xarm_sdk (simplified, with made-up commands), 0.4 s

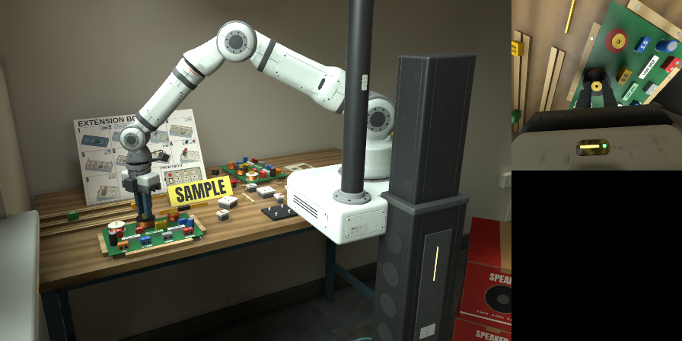R 310 583 55, 0 -1 -100, -85 -53 1, 20. Base. Camera -860 716 544, 88 -36 -31, -39 -92 -2
arm.set_servo_cartesian([309.6, 582.7, 54.9, 179.7, -0.5, -57.8])
arm.set_gripper_position(151)
base.move(0.0, 0.0, 0.0)

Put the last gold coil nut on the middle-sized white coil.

arm.set_servo_cartesian([310.4, 580.0, 58.7, 179.7, -0.5, -57.8])
arm.set_gripper_position(267)
